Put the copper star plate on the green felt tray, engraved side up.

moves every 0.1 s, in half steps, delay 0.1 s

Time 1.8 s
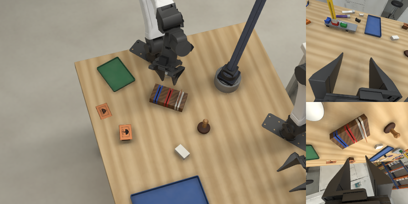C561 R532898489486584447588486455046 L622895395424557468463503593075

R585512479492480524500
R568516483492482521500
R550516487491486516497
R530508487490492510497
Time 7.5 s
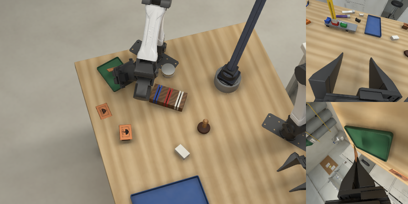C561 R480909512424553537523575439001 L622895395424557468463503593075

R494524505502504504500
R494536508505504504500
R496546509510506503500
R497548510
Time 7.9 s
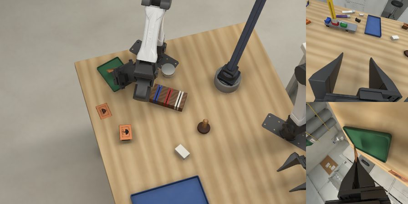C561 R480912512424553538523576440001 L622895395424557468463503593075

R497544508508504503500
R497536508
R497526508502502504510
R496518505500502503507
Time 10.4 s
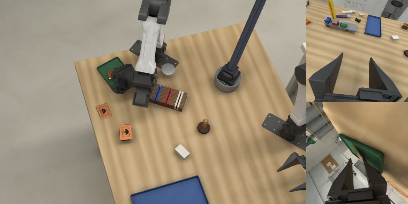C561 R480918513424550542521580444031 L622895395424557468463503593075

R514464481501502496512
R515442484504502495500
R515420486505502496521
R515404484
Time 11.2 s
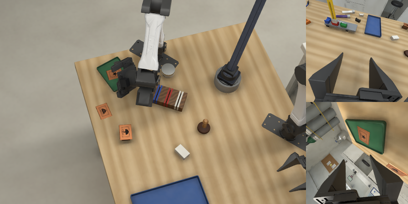C561 R482902505424551541522579443070 L622895395424557468463503593075

R508472499
hold
hold
hold
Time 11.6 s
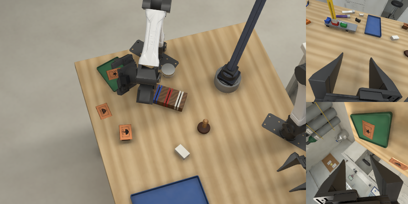C561 R482898506424550542522580444070 L622895395424557468463503593075

hold
hold
hold
hold
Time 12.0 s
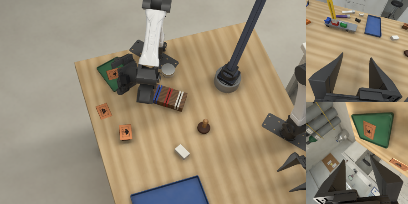C561 R482898506424550542522580444070 L622895395424557468463503593075

hold
hold
hold
hold
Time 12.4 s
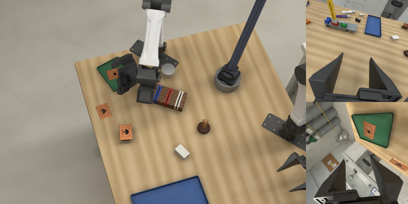C561 R482898506424550542522580444070 L622895395424557468463503593075

done
